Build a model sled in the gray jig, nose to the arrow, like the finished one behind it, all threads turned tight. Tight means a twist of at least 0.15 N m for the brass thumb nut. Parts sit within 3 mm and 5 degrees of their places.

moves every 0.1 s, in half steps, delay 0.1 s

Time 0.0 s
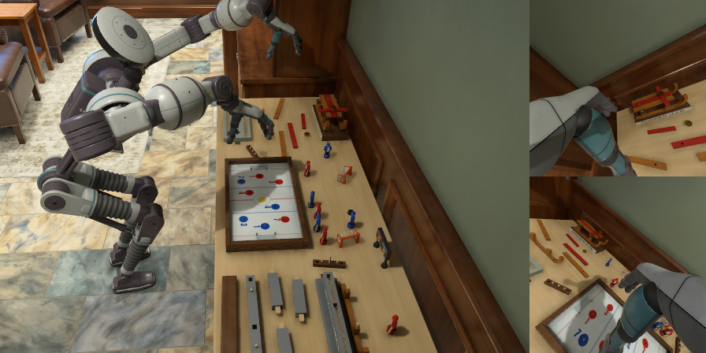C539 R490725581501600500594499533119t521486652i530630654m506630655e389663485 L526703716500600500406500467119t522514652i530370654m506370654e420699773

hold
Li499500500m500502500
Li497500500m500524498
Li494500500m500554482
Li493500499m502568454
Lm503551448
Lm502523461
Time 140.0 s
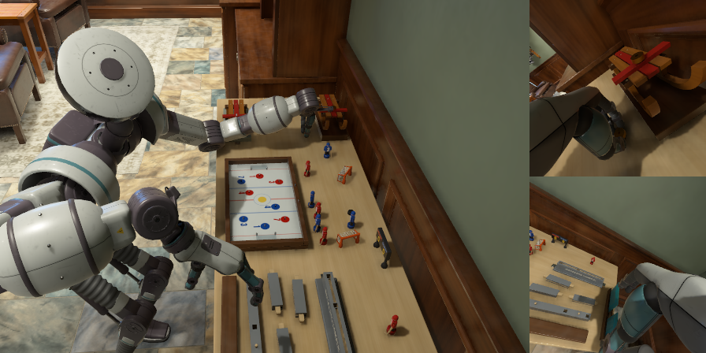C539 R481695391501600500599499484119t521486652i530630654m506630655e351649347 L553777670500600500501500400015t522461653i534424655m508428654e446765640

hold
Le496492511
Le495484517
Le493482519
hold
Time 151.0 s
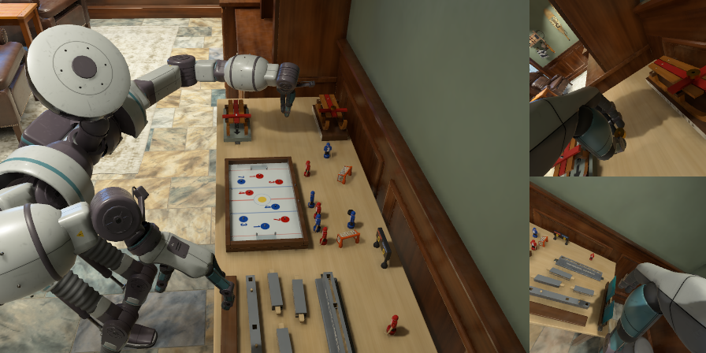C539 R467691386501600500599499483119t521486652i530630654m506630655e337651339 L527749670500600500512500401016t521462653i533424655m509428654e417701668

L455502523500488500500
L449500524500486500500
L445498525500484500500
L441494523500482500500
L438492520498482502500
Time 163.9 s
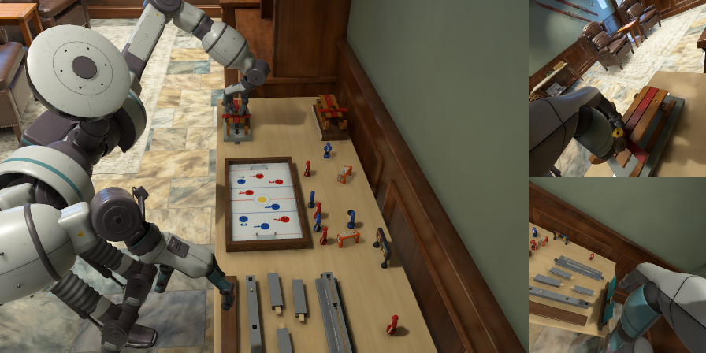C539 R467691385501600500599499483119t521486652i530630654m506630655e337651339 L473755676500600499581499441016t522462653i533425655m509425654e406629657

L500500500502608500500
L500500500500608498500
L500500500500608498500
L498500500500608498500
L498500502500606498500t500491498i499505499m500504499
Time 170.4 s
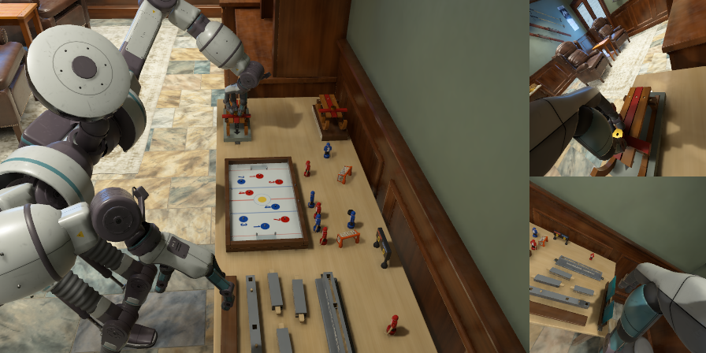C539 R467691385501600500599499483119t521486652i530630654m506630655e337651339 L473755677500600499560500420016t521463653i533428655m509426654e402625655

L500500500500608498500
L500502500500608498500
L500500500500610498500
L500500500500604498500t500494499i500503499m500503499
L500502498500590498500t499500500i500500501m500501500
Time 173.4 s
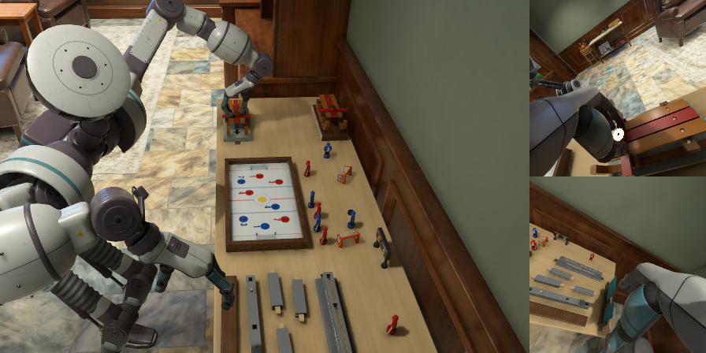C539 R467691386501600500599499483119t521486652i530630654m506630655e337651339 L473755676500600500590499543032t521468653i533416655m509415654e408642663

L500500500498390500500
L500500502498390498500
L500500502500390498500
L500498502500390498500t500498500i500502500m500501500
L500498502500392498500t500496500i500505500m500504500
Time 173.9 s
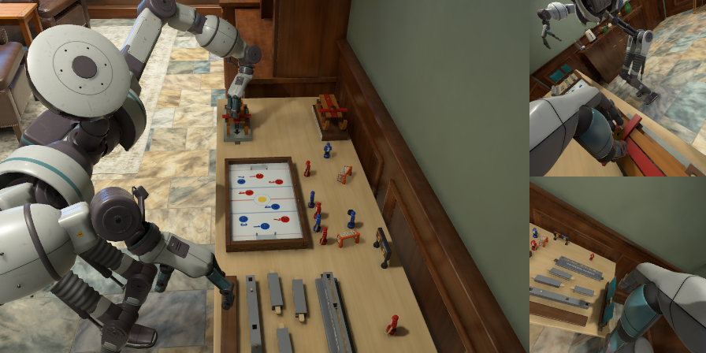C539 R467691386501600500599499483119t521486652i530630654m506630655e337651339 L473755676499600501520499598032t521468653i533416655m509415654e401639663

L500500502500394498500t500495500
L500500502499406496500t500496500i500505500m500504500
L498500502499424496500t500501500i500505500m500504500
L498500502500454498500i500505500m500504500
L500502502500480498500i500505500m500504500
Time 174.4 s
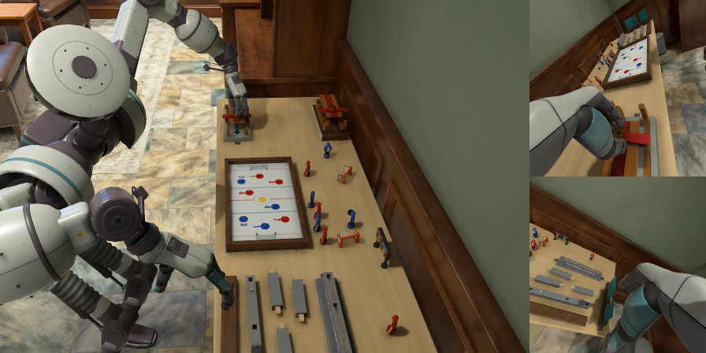C539 R467691386501600500599499483119t521486652i530630654m506630655e337651339 L473755676499600500433500574022t521465653i533423655m509421654e388625658

Li500505500m500504500
Li500501500m500504500
Lm500504500
Lt500497500i500503499m500500499
Lt500493499i499505499m500501499
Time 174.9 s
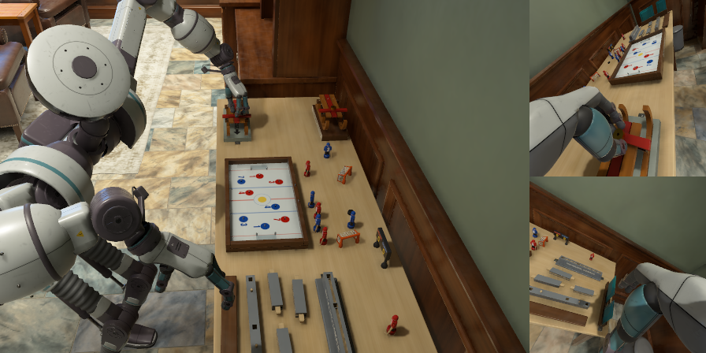C539 R467691386501600500599499483119t521486652i530630654m506630655e337651339 L474755676500600500430501571020t521467653i534426655m509426655e387625658

L498500500
Lt500493498m500503499
Lt501493498i499505498
Lt501493498m500504499
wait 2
L500500500500532500500
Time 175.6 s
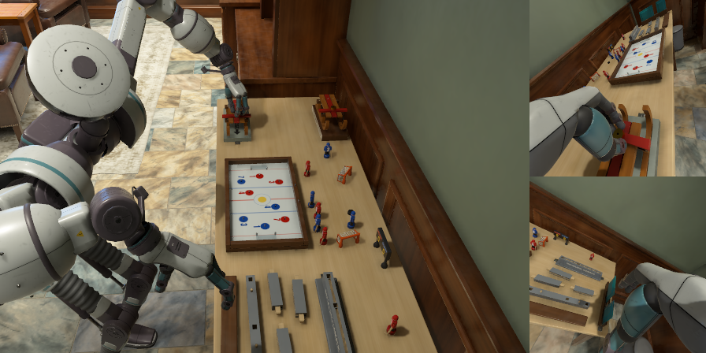C539 R467691386501600500599499483119t521486652i530630654m506630655e337651339 L473755676500600500430501571018t522464653i533427655m509425654e387625658

L500500500500568500500
L500502500500590502500
L500502500500602502500t500491498i499506498
L498502498500608502500t500489497m500504498
L498500498500610502500i499507498
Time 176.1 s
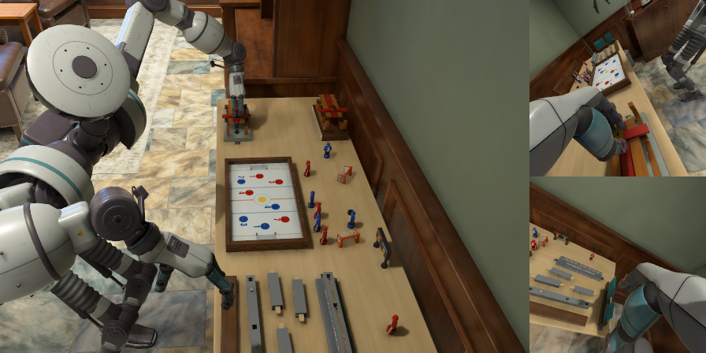C539 R467691386501600500599499483119t521486652i530630654m506630655e337650339 L473755676501600500494500600017t522464653i534427655m509426654e398637662

L498500500500610502500
L498502500500610502500
L500502500502610502500
L500500502502610502500
L500500502502608502500e517494493
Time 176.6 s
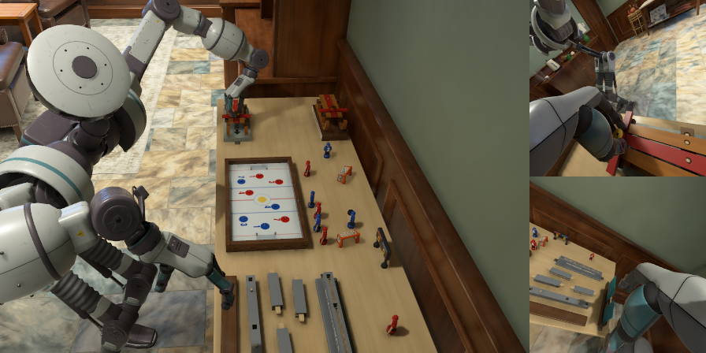C539 R467691386501600500599499483119t521486652i530630654m506630655e337650339 L473756676501600499576499565017t521464653i534428655m509426654e407643663

L500500502502608502500
L500500502502610502500
L500500502500610502500
L500500502500610500500
L500500502502608500500
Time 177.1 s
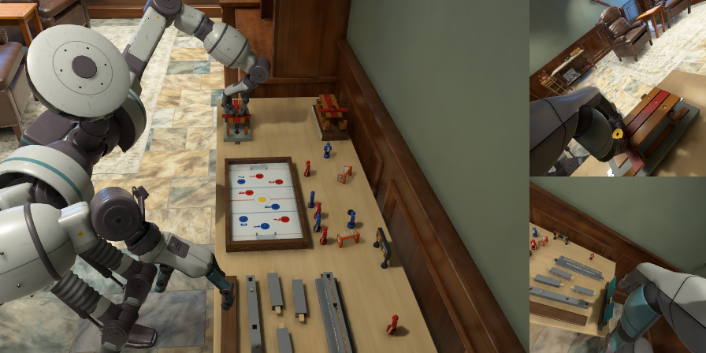C539 R467691386501600500599499483119t521486652i530630654m506630655e337650339 L473756677500600499595500469017t521464653i534428655m509426654e408637660

L502500500502608500500
L502500500500610500500
L502500500500610498500
L502498500500608498500
L500500500500608498500
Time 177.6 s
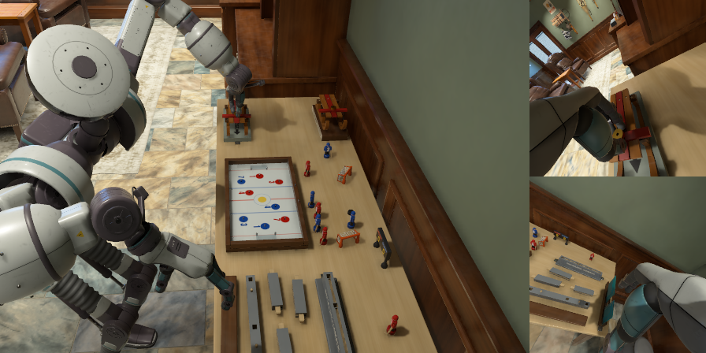C539 R467691386501600500599499483119t521486652i530630654m506630655e337651339 L474756677499600500522500403017t521464653i534428655m509426654e397622654

L500500500500606498500t501492499i499504499m500503499
L500500498500596498500t500497500i500501500m500501500
L498500498500578498500t500501500i500499500m500499500
L498500498498546498500
Lt500501499
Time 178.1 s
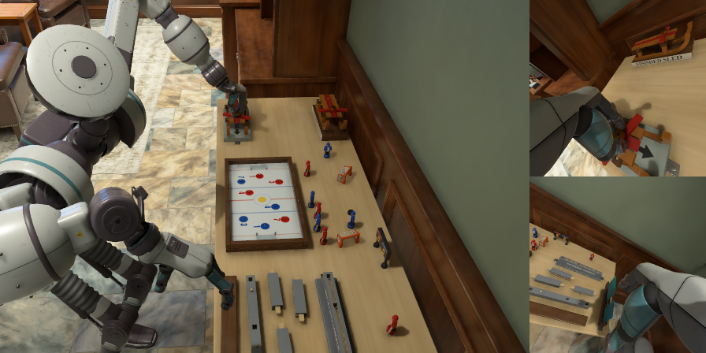C539 R467691386501600500599499483119t521486652i530630654m506630655e337651339 L474755677499600501437500422019t522465653i534427655m509425654e383614650

Li500499500m500499500
Lt500503500i500497500m500496500
Lt500506500i500492499m500491500
Li500490499
Lt500502500i500492500m500495500
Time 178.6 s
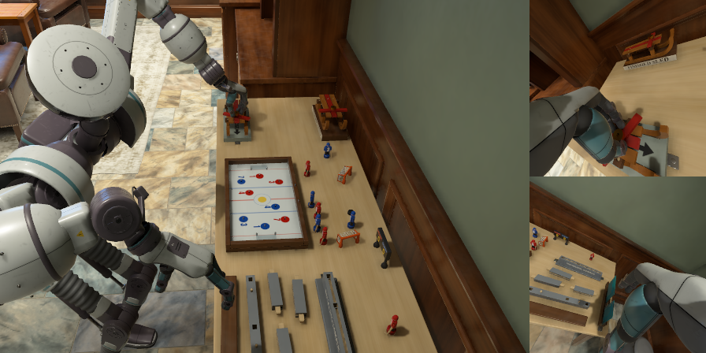C539 R467691386501600500599499483119t521486652i530630654m506630655e337651339 L474755676500600500432500427029t521470653i534422654m509419654e381614650

hold
L500498500t500497500
L498496498500502500500
L496496499
hold
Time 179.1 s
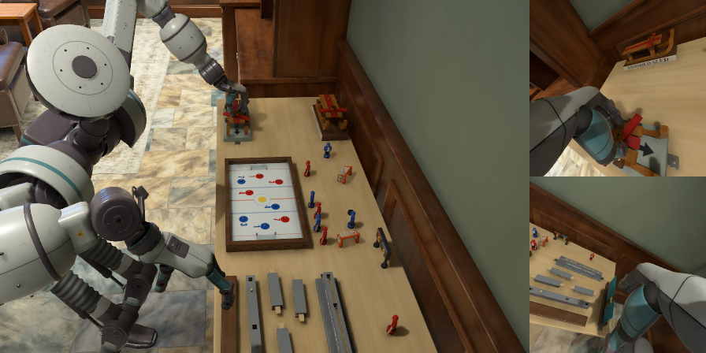C539 R467691386501600500599499483119t521486652i530630654m506630655e337651339 L474755676500600500431500427033t522470653i534416655m509416654e381613650

L500498500500488500500
L500500500500468500500t500499501
L500500500500454500500
L500500500502450500500
L490500504502462500500
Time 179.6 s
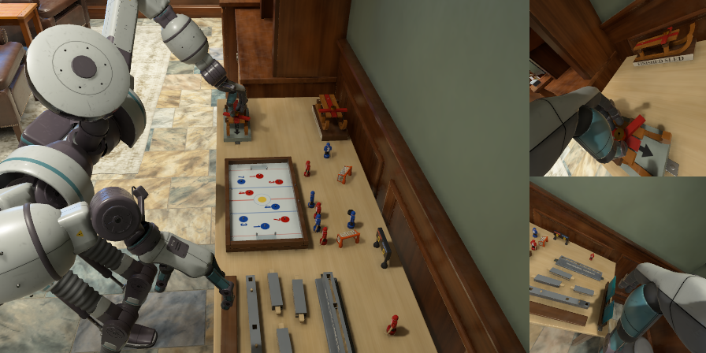C539 R467691386501600500599499483119t521486652i530630654m506630655e337650339 L473755676500600499452500413032t522468654i534416655m509416654e384614650

L471502511
L454500519500496502500
L448500520
L458506517500500500500
L473518510t500499500
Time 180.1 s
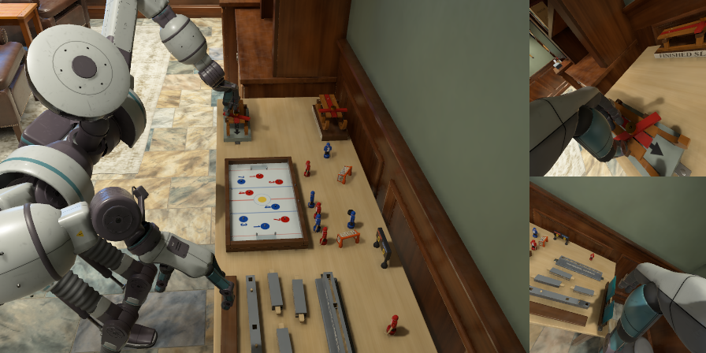C539 R467691386501600500599499483119t521486652i530630654m506630655e337651339 L463755680500600500463500407032t522468654i534416655m509416654e380612649

L487518506t500495500i500504500m500503501
L496510503t500494500i500505500m500504501
Lt500494500i500505500m500505500
Lt500494500i500505500m500506500
Lt500495500i500505500m500506500
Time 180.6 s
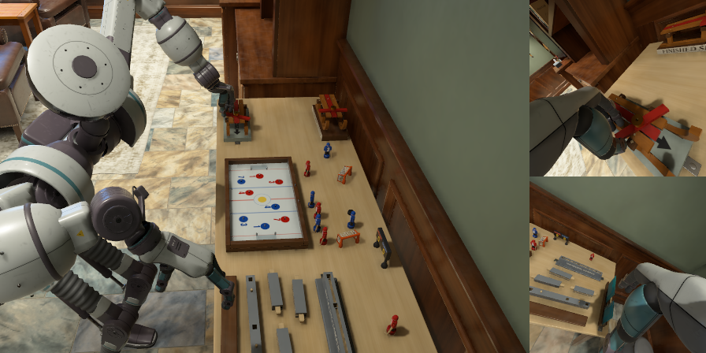C539 R467691386501600500599499483119t521486652i530630654m506630655e337651339 L461758681500600500463500407021t522462654i534420655m509420655e379614650

Lt500495500i500505500m500505500
Lt499495500i500506500m500506500
Lt500498499i500501500m500502499
Lt500494498i499502499m500503498
Lt501492497
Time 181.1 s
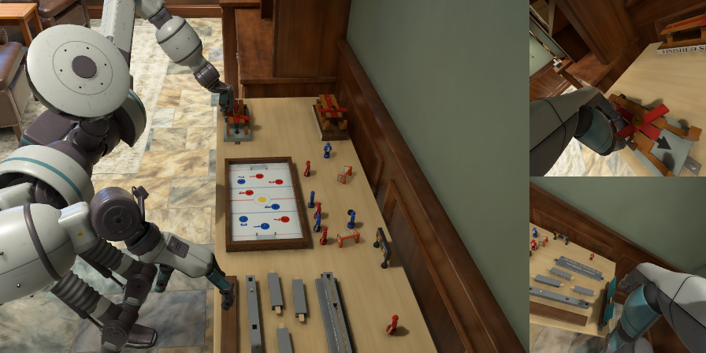C539 R467691386501600500599499483119t521486652i530630654m506630655e337651339 L461757681500600500463500407012t522458654i534425655m509426654e379614650

Li499503499
Lm499503499
Li500504499
Lt500495499
hold
L500502498500494500500
L497502492500484500500
L496504488500476500500
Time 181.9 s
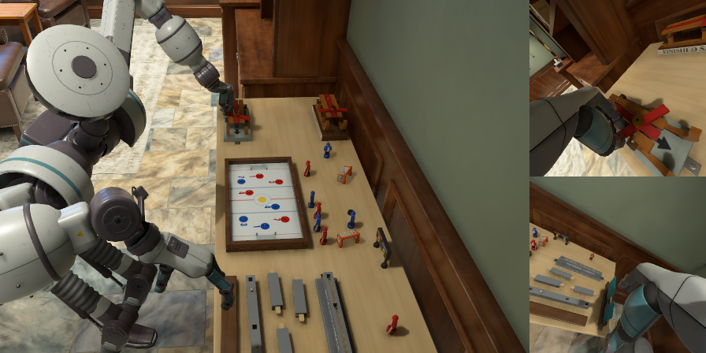C539 R467691386501600500599499483119t521486652i530630654m506630655e337651339 L461757681500600500466500406007t522454653i534427654m508427654e379613650

L498504488500474500500
L498504488498476500500
L498504488498476500500
L498504486500476500500
L500504486500476502500
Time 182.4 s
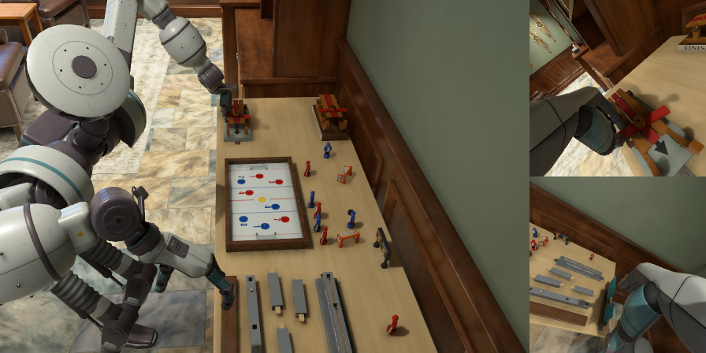C539 R467691386501600500599499483119t521486652i530630654m506630655e337650339 L460757678501600500489500401004t522453652i534428654m508428654e383615651

L500504486500474502500
L502504488500474500500
L500504490498482500500
hold
hold
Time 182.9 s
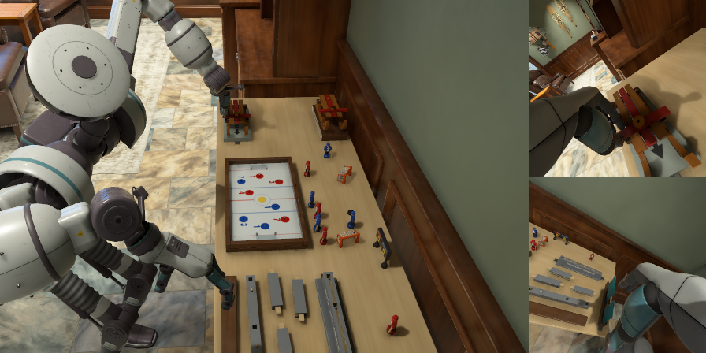C539 R467691386501600500599499483119t521486652i530630654m506630655e337650339 L460757675501600500508500400004t522452652i534428654m508427654e386616652

hold
L500504498500498500500
hold
L502504498500496500500
hold
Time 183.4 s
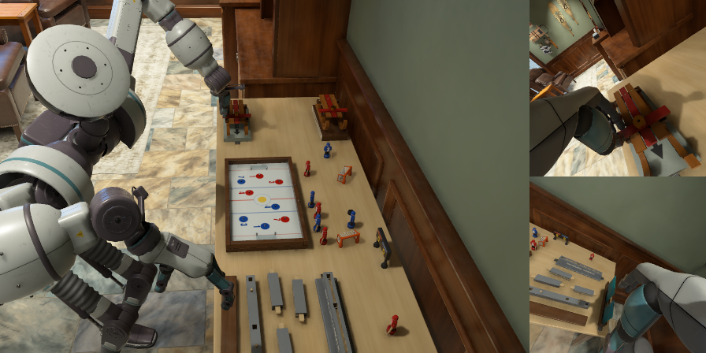C539 R467691386501600500599499483119t521486652i530630654m506630655e337651339 L460757675500600500509500400004t522452652i534428654m508428654e386616652

L500504498500496500500
hold
hold
L502504498
L501504496498498500500
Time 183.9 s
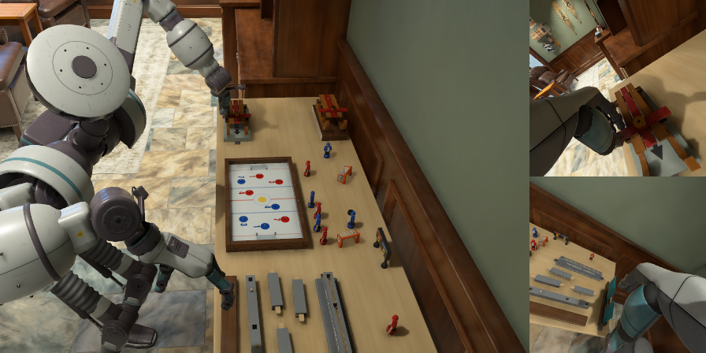C539 R467691386501600500599499483119t521486652i530630654m506630655e337651339 L460757675501600500512500401004t522452652i534428654m508427654e387617652

L501504496498496500500
hold
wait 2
L500500500
hold
hold
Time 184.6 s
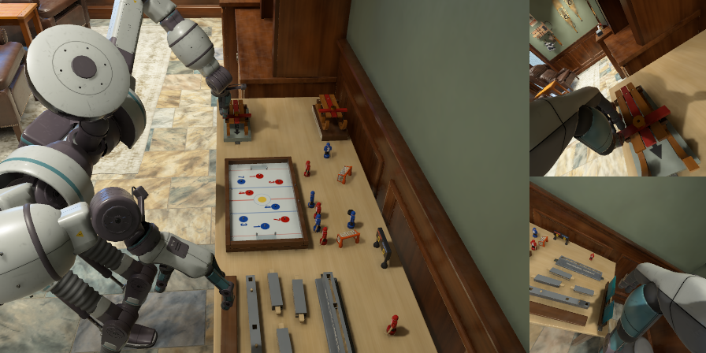C539 R467691386501600500599499483119t521486652i530630654m506630655e337651339 L460757675500600500514500401003t522452652i534429654m508428654e387617652

hold
Li500499500
Lt500505500i500495500m501496500
Lt500513501i500490501m501491501
Lt500516501i500488501m501488501
Lt500513501m500491501
Li500496500
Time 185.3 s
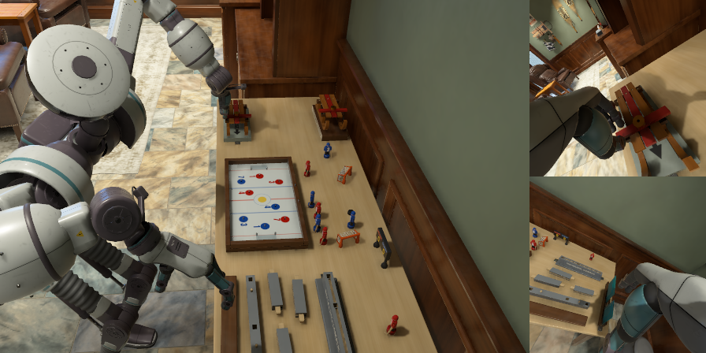C539 R467691386501600500599499483119t521486652i530630654m506630655e337651339 L460757675500600500514500401022t522462653i534420655m509420654e387617652

Lt500502500
hold
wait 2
L504498501
L512490502
L525486502
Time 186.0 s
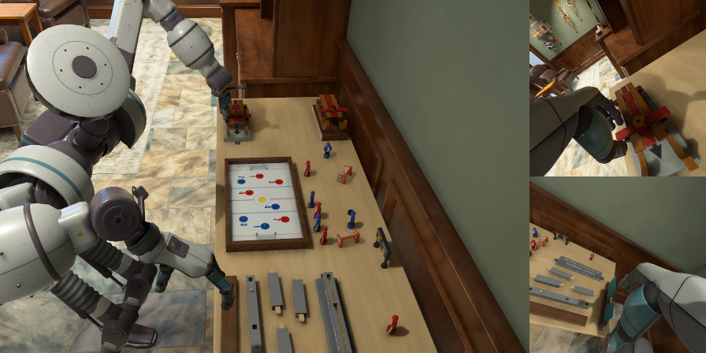C539 R467691386501600500599499483119t521486652i530630654m506630655e337651339 L461757675500600500514500401032t522468653i534416655m509416655e387617652

L539490504
L548498507500498500500
L548502509
L539504506
hold
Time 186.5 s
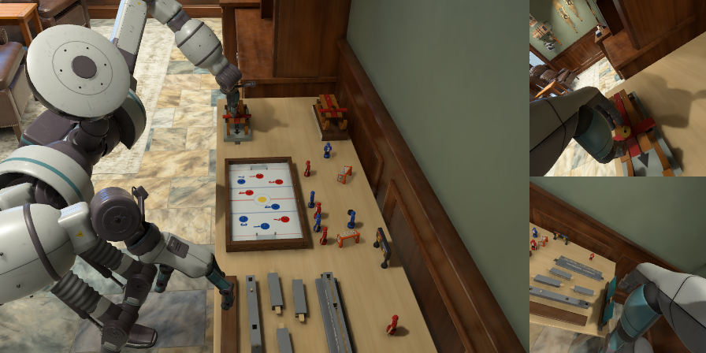C539 R467691386501600500599499483119t521486652i530630654m506630655e337650339 L471755676500600499514499401032t522468653i534416655m509416655e392620654

L504498499
hold
hold
L500502500500470500500
L500504500500438500500
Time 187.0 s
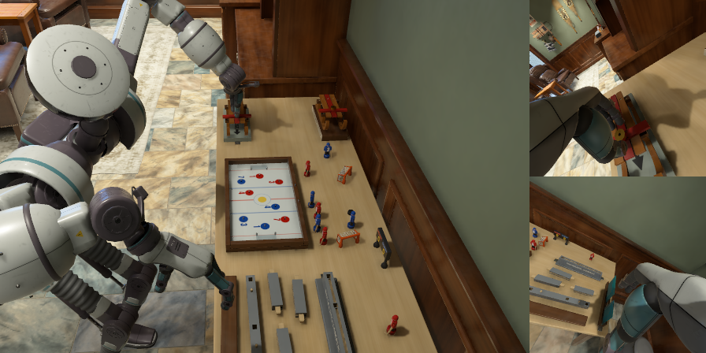C539 R467691385501600500599499483119t521486652i530630654m506630655e337650339 L473755676500600500514500401032t522468653i534416655m509416655e393622655

L502504500500414502500
L502502502500400502500
L500500500500394502500
L500500500500394500500
L500500500498394500500
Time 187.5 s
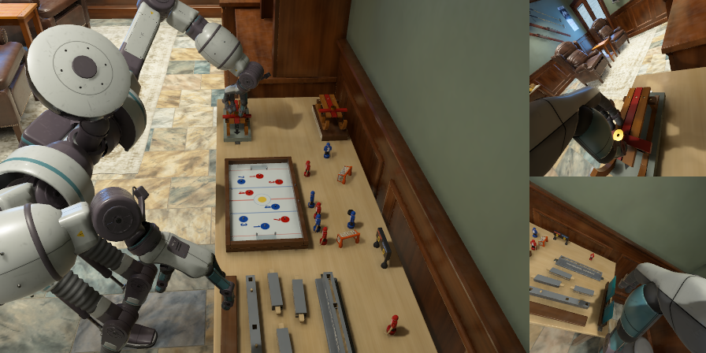C539 R467691386501600500599499483119t521486652i530630654m506630655e337651339 L473755676501600500586499449032t522468653i534416655m509416655e405637661

L500500500498392502500
L500500500498392502500
L500500500498394500500
L500500500498394500500
L500500498498392500500
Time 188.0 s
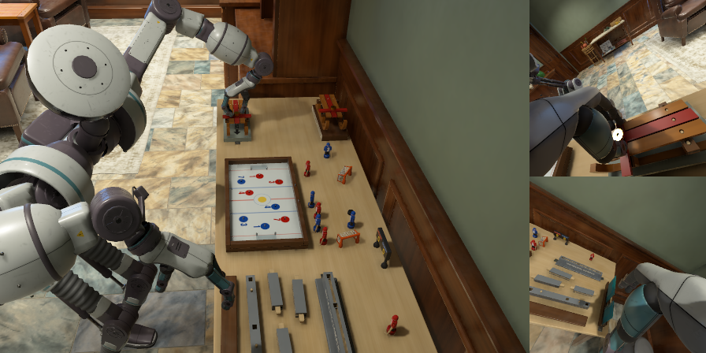C539 R467691386501600500599499483119t521486652i530630654m506630655e337651339 L473755676501600500593499536032t522468653i534416655m509416655e407645664

L500500500500392500500
L500498502500394500500
L500498500498394498500
L498498500498392498500t500499500i500502500m500502500
L498498502500392498500t500496500i500505500m500505500
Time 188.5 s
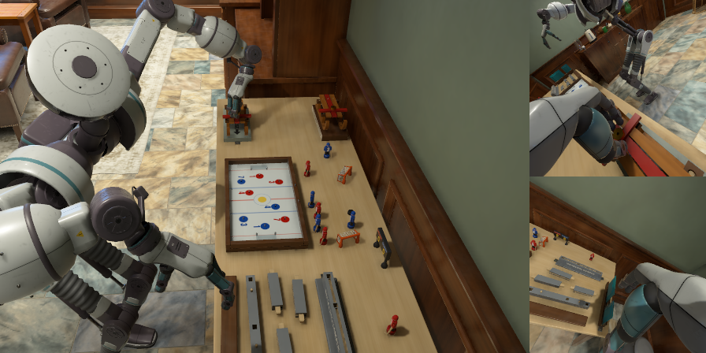C539 R467691386501600500599499483119t521486652i530630654m506630655e337651339 L474755676499600501521500598032t522468653i534416655m509416655e399641664

L499500504500394498500m500505500
L498500502500406498500t500496500i500505500m500506500e445454482
L498500502500422498500t500497500i500505500m500506500
L498500502500452498500t500497500i500505500m500505500
L500500500500480498500t500497501i500505500m500501500
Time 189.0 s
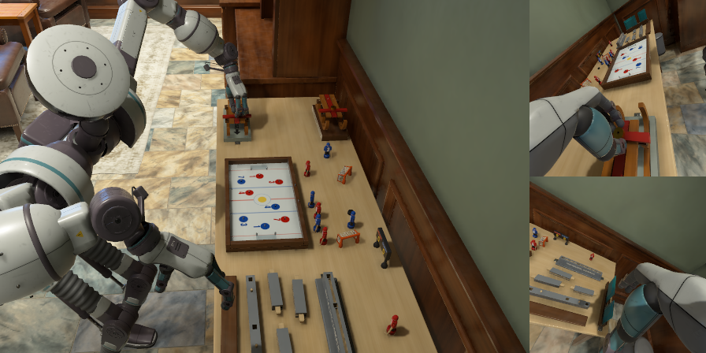C539 R467691386501600500599499483119t521486652i530630654m506630655e337651339 L473755676499600500436499577021t522464653i534422655m509422655e387628660

L500500500500494498500t500501500i500501500m500502499
Lt500496499i500502499m500504498
Lt501491497i499503498m500506497
Lt501492498m500505498
L500500500500504500500t501491498i499504499m499505499
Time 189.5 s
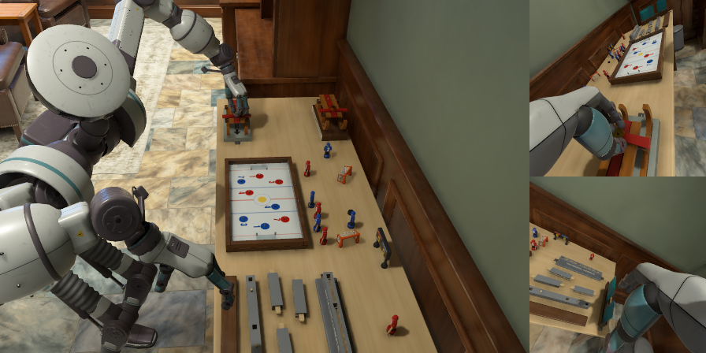C539 R467691386501600500599499483119t521486652i530630654m506630655e337651339 L473755676500600500429500571017t522463653i534425654m509425654e385627659

L502500500500532500500
L502500500500564500500
L502502500500588500500t500491498i499505499m500505498
L500502498500602500500t500490497i499506498
L500502498500608502500t500489497m500505498
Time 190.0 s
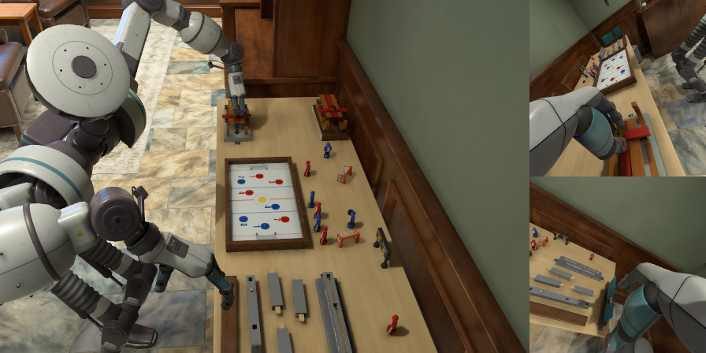C539 R467691386501600500599499483119t521486652i530630654m506630655e337650339 L473755676501600500484500599017t522462653i533425655m509426655e393636663

L500502498500610502500
L500502500500610502500
L500502500501610504500t499489497
L500500500503610504500
L500500500502610502500e522512499
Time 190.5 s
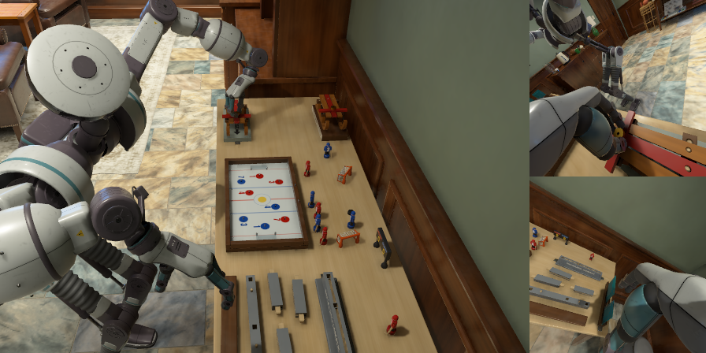C539 R467691386501600500599499483119t521486652i530630654m506630655e337650339 L473755676501600499576500565016t522462653i533425654m509426655e404647665

L498500500502610502500
L498500500502608502500
L498500500502608502500
L500500500500610500500
L500500500500610500500
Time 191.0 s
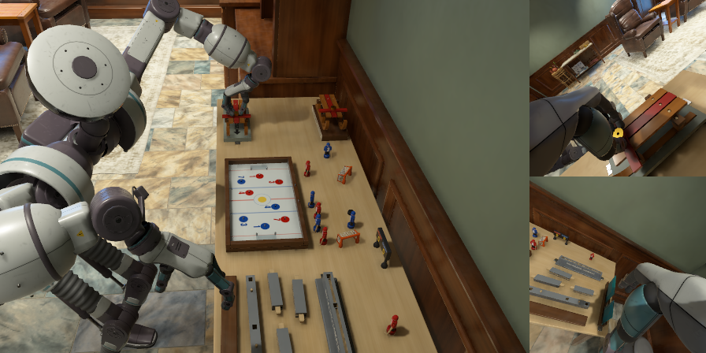C539 R467691386501600500599499483119t521486652i530630654m506630655e337650340 L473756676500600499595499469016t522462653i533425654m509426655e405641663

L500500500502610500500
L500500500502610500500
L500500500502610500500
L498500500500608498500
L498500500500608498500
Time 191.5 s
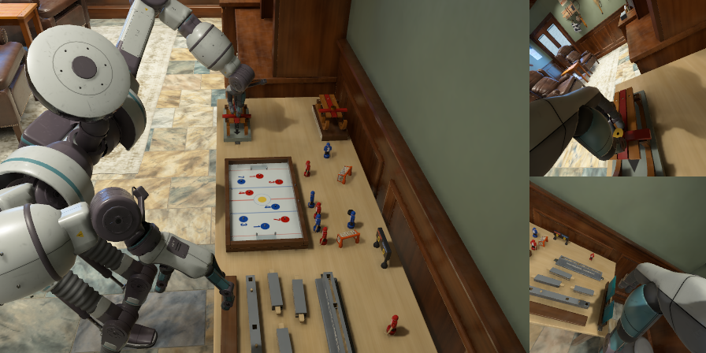C539 R467691385501600500599499483119t521486652i530630654m506630655e337651339 L473756676500600499523500403016t522462653i533425654m509426655e395625656

L500500500500610498500
L500500500500608498500t500492498i500504499m500504498
L498500500500596498500t500497500i500501500m500501500
L498500500500578498500t500501500i500499500m500499500
L498500500500546498500
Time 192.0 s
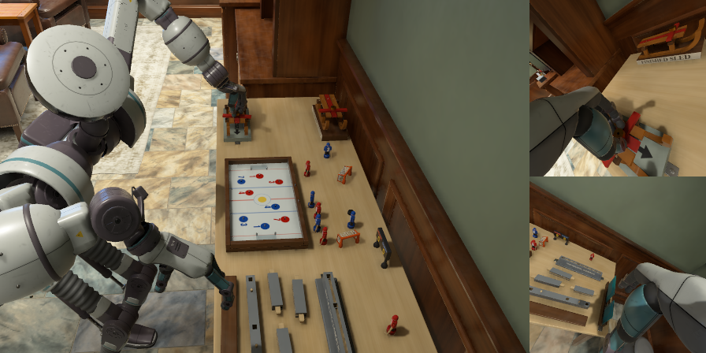C539 R467691386501600500599499483119t521486652i530630654m506630655e337651339 L473755676499600500442500419018t522463653i534425655m509425655e382616652

Li500499500m500499500
Lt500501500i500499500m500499500
Lt500503500i500497500m500496500
Lt499507500i500492500m500492500
Lt499506500i500493500m500492500
Lt500502500
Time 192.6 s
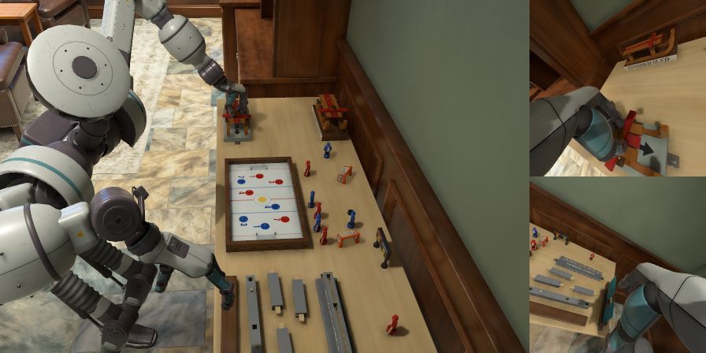C539 R467691386501600500599499483119t521486652i530630654m506630655e337651339 L473755676500600500432500427029t522468653i534419655m509419655e378615651

Lt500499500
Lt500498500
L500496498500502500500
hold
hold
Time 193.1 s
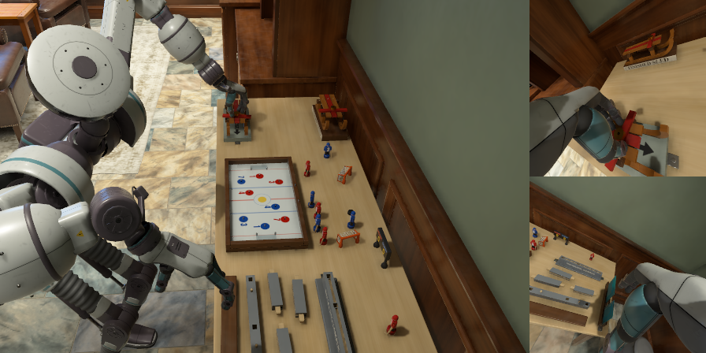C539 R467691386501600500599499483119t521486652i530630654m506630655e337651339 L473755676500600500431500427032t522468653i534416655m509416655e378615651

L500500500500486500500
L500500500500464500500
L502500500500446500500
L502500500500432500500
L500500500500430502500
